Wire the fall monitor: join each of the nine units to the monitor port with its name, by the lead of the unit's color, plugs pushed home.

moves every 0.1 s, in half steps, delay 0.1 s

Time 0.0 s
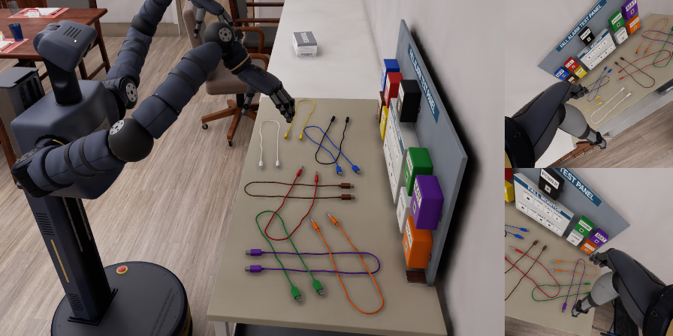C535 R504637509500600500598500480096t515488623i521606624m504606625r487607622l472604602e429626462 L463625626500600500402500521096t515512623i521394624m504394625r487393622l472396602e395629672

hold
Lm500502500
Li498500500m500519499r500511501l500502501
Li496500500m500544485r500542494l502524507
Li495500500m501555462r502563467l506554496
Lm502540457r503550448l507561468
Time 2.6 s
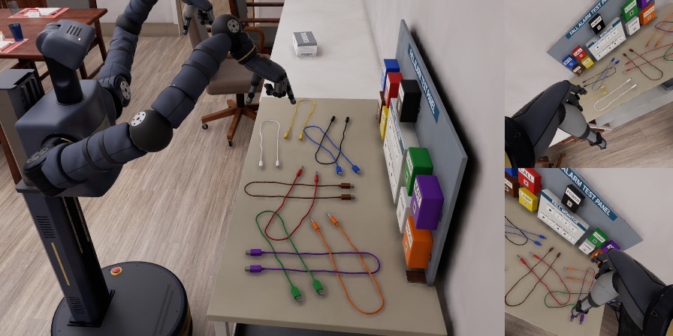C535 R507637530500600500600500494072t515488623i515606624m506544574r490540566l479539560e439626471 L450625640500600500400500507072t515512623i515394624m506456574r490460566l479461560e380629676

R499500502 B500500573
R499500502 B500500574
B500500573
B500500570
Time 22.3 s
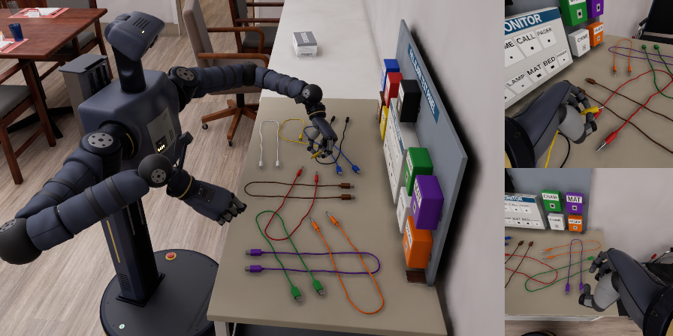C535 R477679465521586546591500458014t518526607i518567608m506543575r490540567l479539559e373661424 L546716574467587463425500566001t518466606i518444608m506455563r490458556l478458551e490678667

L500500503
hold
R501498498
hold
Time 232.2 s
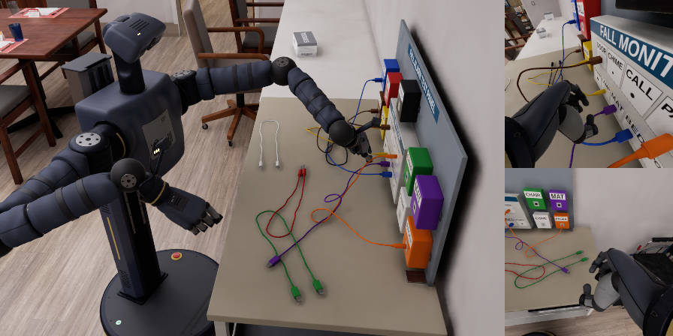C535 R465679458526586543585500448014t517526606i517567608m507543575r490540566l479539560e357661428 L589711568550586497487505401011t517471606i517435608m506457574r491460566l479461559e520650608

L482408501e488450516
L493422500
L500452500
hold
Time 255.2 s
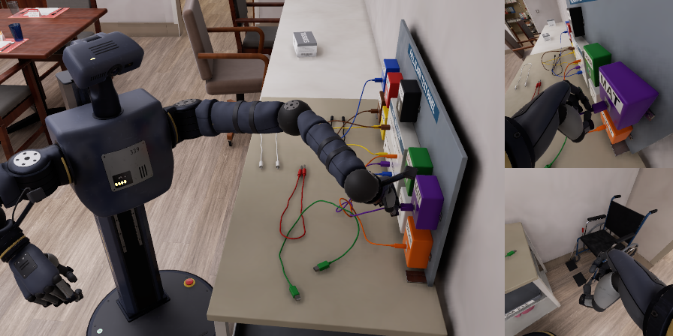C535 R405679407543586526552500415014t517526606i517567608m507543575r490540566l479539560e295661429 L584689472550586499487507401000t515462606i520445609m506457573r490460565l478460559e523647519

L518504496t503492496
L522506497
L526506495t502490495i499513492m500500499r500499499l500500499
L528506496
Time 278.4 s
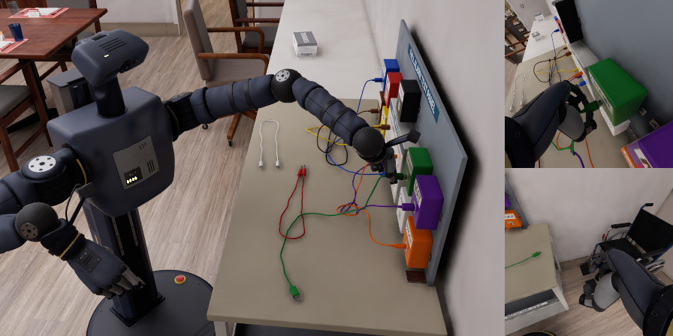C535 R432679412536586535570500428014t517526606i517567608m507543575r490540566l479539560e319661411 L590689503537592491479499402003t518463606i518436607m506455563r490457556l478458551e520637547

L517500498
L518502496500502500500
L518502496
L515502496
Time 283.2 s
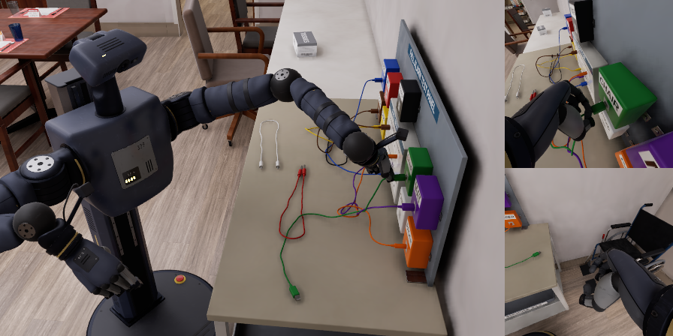C535 R431679413537586535570499428014t517526606i517567608m507543575r490540566l479539560e319661411 L588688504550586492487499401000t518458605i519449607m507455564r490458557l478459552e521638549

Lm500500499
Li508529473r499499499
Lt507472473
hold
L533512502
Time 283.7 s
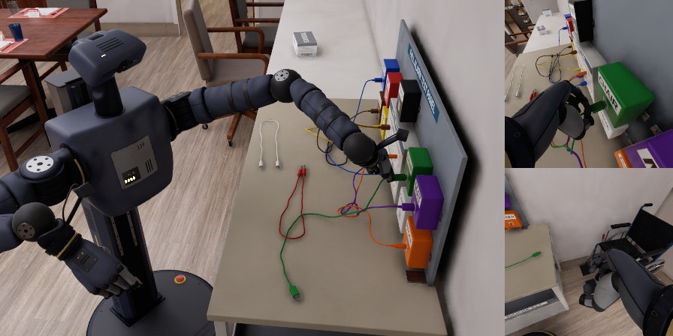C535 R431679413537586535570499428014t517526606i517567608m507543575r490540566l479539560e319661411 L588688503550586493487499401000t517456605i519446606m507455563r490457556l478458551e521638548

L536510502
L538510503
L533512500
L534512501t507474474
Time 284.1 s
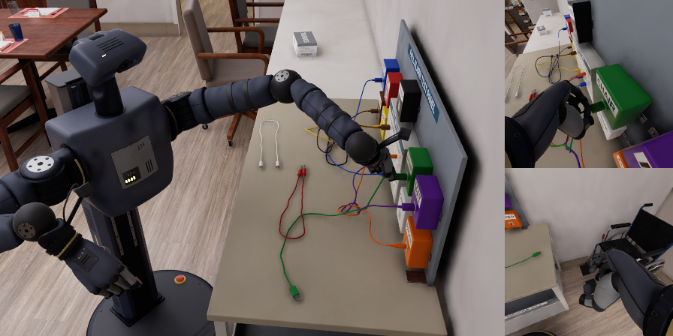C535 R431679413537586535570499428014t517526606i517567608m507543575r490540566l479539560e319661411 L590688504550586493487499401000t517455605i519446606m507455563r489457556l478458551e520638548

L537512500
hold
hold
hold
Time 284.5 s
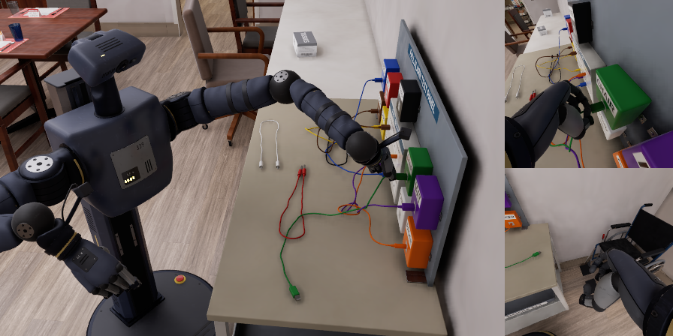C535 R430678413537586535570499428014t517526606i517567608m507543575r490540566l479539560e319661411 L590688503550586493487499401000t517455604i519445606m507455563r489457556l478458551e520638547

L519506502
L503500500t506474475i507530476
L500500500500500500500t504481485i505524484m500500502r500501502l501501501
Lt502498496i501506496m500501507r501504504l501502505
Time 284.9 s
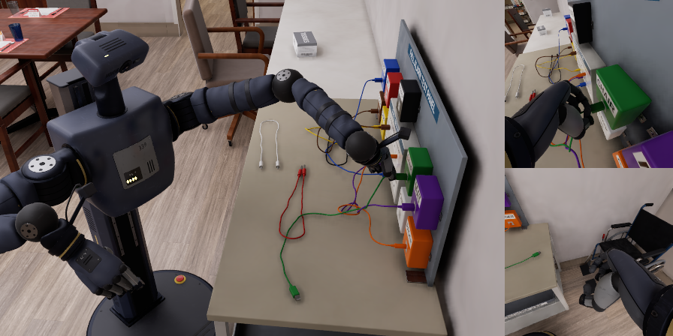C535 R432679412536586535570500428014t517526606i517567608m507543575r490540566l479539560e319661411 L590687503550586493487499401000t517455605i519445606m507455563r489457556l478458551e520637548

Lt501513502i499492501r500502508
Lt500515502i498489501m499500505r500501507
Ll500500502
Lt499506500i499494502m500500502r500500502l500500502
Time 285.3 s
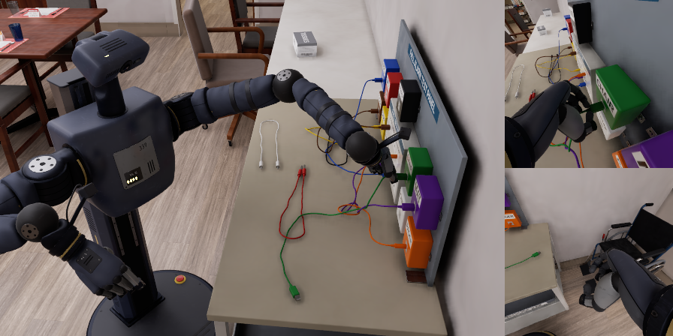C535 R432679412536586535570500428014t517526606i517567608m507543575r490540566l479539560e319661411 L590687503550586493487499401005t518467607i518439607m506456570r490460564l478460556e520637548

Li499496501m500500502r500500502
L497498500i499496501m500500502r500500501l500500502
L478476503m500500502
L455450507i500500501m500500502
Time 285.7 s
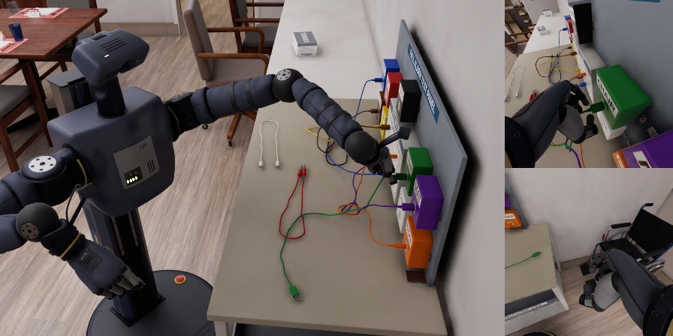C535 R432679412536586535570500428014t517526606i517567608m507543575r490540566l479539560e319661411 L589687503550586493487499401011t517471606i517434608m506456572r490460566l478460559e520637549

L437430511i500502500l501501501e488454533
L434430511e484454531
L460456507
L487486500
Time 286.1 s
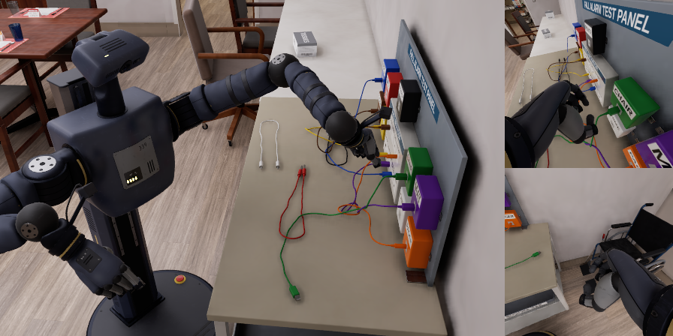C535 R432679412536586535570500428014t517526606i517567608m507543575r490540566l479539560e319661411 L576673505551586492487499401010t517471606i517435608m506456574r490460566l479461560e518629556

hold
hold
B500500501
L499498502 B500500509
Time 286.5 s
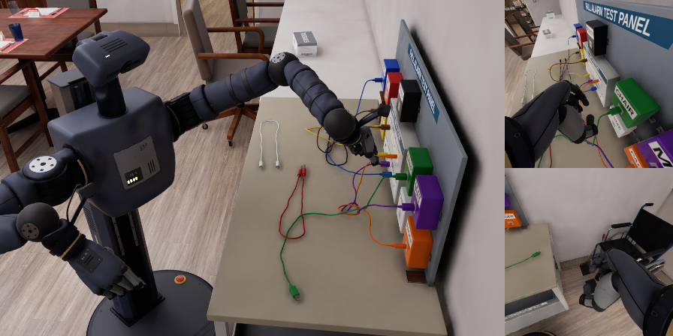C535 R432679412536586535570500428014t517526606i517567608m507543575r490540566l479539560e319661411 L576673505550586493487499401010t517471606i517435608m506456574r490460566l479461560e518628556

B500500525
R503500502 L502500504 B500500543
B500500556
L502502507 B500500564
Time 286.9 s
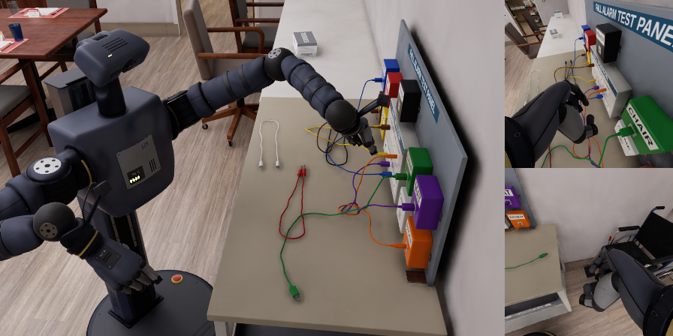C535 R443679416533586538576500435014t517526606i517567608m507543575r490540566l479539560e328661406 L577672522551586497496499400010t517471606i517435608m506456574r490460566l479461560e516628565

R502498501 B500500566
B500500564
R500500500 B500500557
B500500545
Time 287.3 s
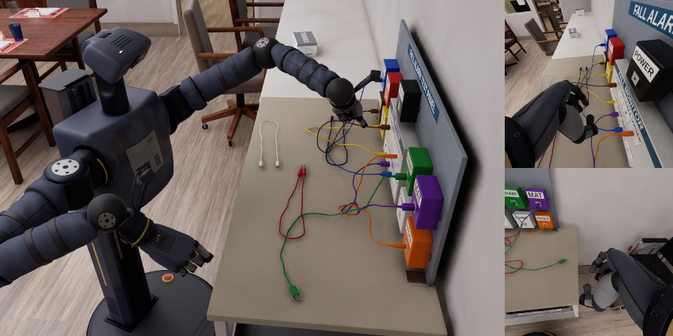C535 R464679429525586544587500451014t517526606i517567608m507543575r490540566l479539560e354661396 L576673559550586507515499401010t517471606i517435608m506456574r490460566l479461560e507628589

R498500499 B500500529
R497500498 L498498496 B500500512
R496500495 L500498493
hold
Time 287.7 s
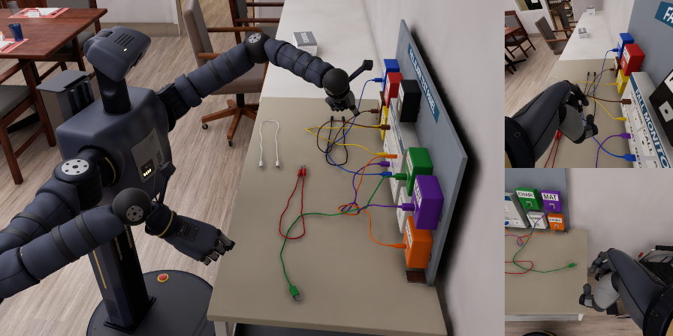C535 R472679435521587545590500457014t517526606i517567608m507543575r490540566l479539560e367661393 L573673573550586511523499403010t517471606i517435608m506456574r490460566l479461560e501628600

hold
hold
L499500502
hold
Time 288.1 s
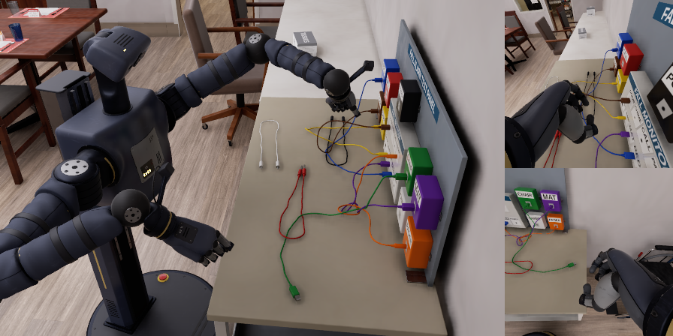C535 R471679434522586545590500457014t517526606i517567608m507543575r490540566l479539560e367661393 L574673572550586511523499403010t517471606i517435608m506456574r490460566l479461560e501628599

hold
hold
hold
L486510475500510500500t500503500i500497499
L472520444500520500500
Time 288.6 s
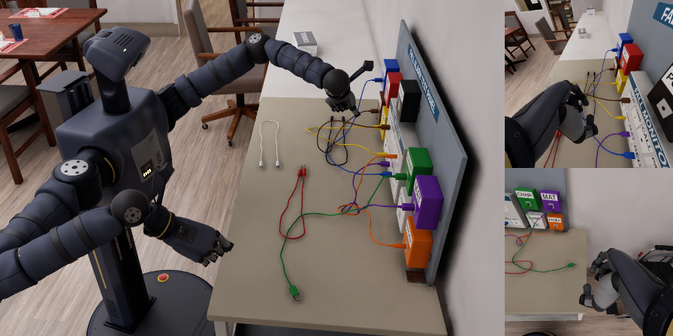C535 R471679434522586545590500457014t517526606i517567608m507543575r490540566l479539560e367661393 L573673571550586511523499403010t517471606i517435608m506456574r490460566l479461560e501628599

L461528421500526500500i500498500
L454532408500532500500e504496478
L450536400500536500500e504494471
L449538397500536500500e508500466
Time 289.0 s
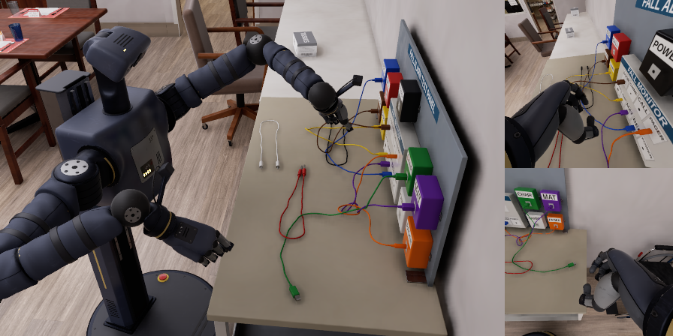C535 R471679434522586545590500457014t517526606i517567608m507543575r490540566l479539560e367661393 L566678556551586501504499400014t517474606i517432608m506456574r490460566l479461560e502628596

L449538395500536500500e510504460
L449538395500538500500e509506454
L451538396499538502500e508506449
L451538396499538502500e508508446
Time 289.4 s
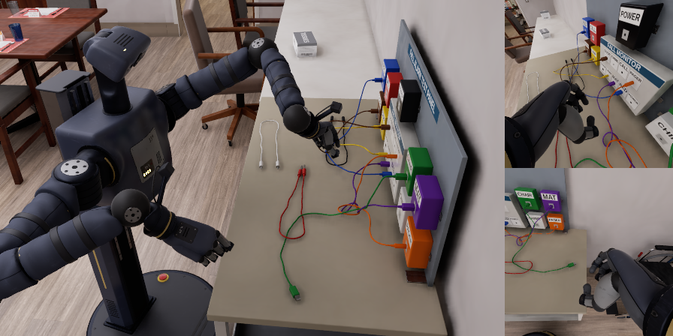C535 R471679434522586545590500457014t517526606i517567608m507543575r490540566l479539560e367661393 L555686532550586488476500403014t517474606i517432608m506456574r490460566l479461560e504628587

L449538397500538500500e507510440
L449538397500536500500e505514436
L451536396498536499500e502514434
L451538396498538499500e499516434
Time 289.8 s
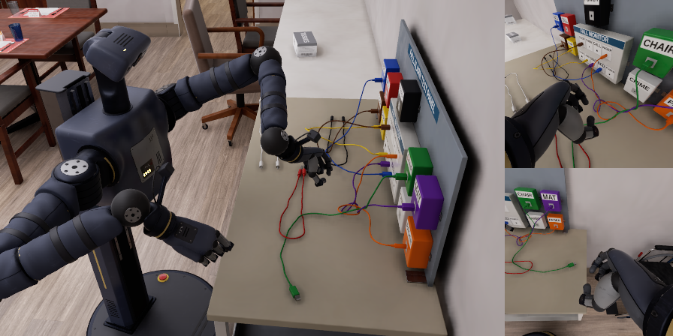C535 R471679434522586545590500457014t517526606i517567608m507543575r490540566l479539560e367661393 L544695509544586475450500413014t517474606i517432608m506456574r490460566l479461560e505631574

L449538395500538500500e501530436
L451538396500538500500e511564446
L452538394499538502500e514588451
L452538397499536502500e503576445
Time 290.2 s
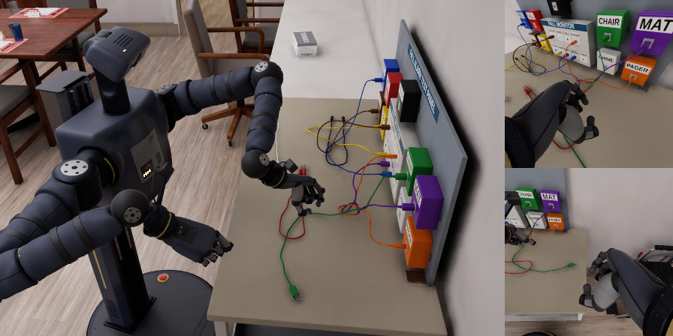C535 R471679434522586545590500457014t517526606i517567608m507543575r490540566l479539560e367661393 L532703485536586463428500431014t517474606i517432608m506456574r490460566l479461560e506638560

L452540397498536499500e495568444
L452540397498538499500e487558440
L458546406498536499500e484544448
L464552421498532499500
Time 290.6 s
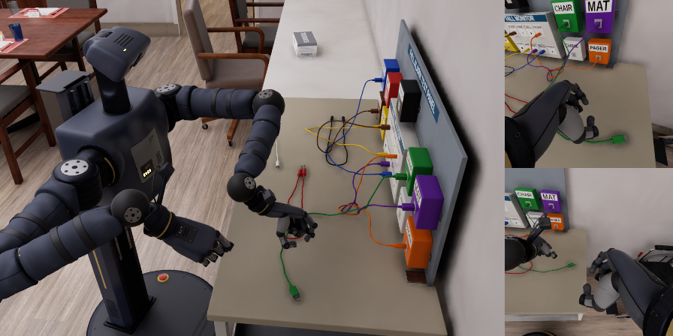C535 R471679434522586545590500457014t517526606i517567608m507543575r490540566l479539560e367661393 L522712462524586455412500453014t517474606i517432608m506456574r490460566l479461560e505654547

L479554452498522499500e490546473
L492550481498510499500e498552496
L500534497e500538503
L500520500500502500500
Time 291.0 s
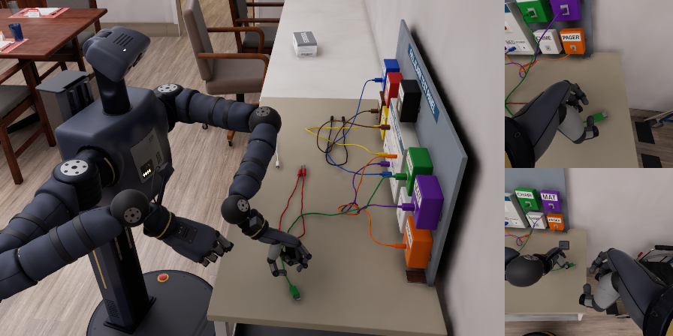C535 R471679434522586545590500457014t517526606i517567608m507543575r490540566l479539560e367661393 L516723450517586451405500468014t517474606i517432608m506456574r490460566l479461560e503664541

hold
hold
L502500501
hold
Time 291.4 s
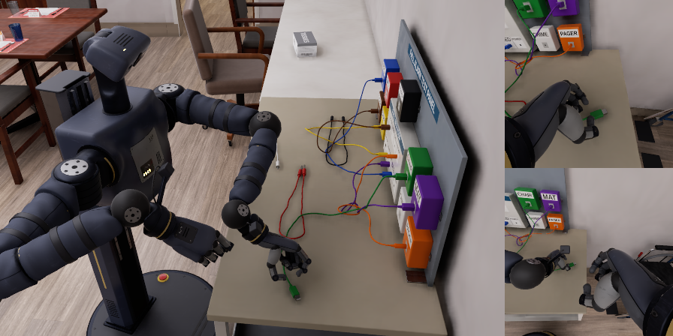C535 R471679434522586545590500457014t517526606i517567608m507543575r490540566l479539560e366661393 L516726450516586451405500469014t517474606i517432608m506456574r490460566l479461560e503666541

hold
hold
L503516492500498500500e494524491
L505534486502496501500e490546490
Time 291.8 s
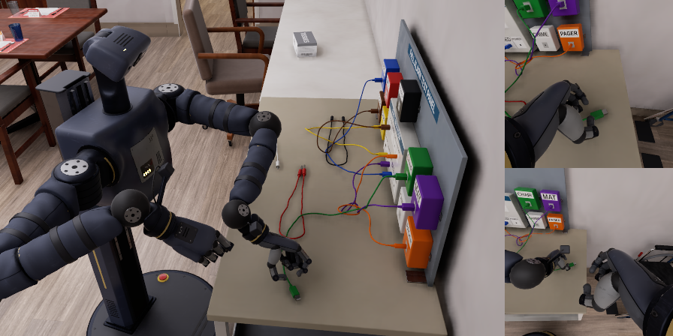C535 R471679434522586545590500457014t517526606i517567608m507543575r490540566l479539560e366661393 L516726450516586451405500469014t517474606i517432608m506456574r490460566l479461560e503666541

L504540488e489554492
L502532494e491550498
L501524498e493540502
L500518500e495528504
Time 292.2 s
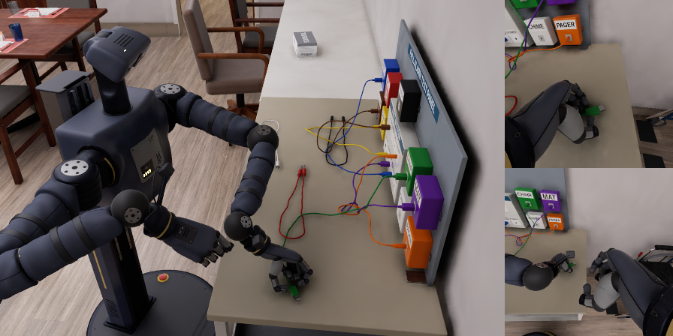C535 R471679434522586545590500457014t517526606i517567608m507543575r490540566l479539560e367661393 L517734447516586452405500467014t517474606i517432608m506456574r490460566l479461560e501676539

Le496522502
L500504500
hold
hold
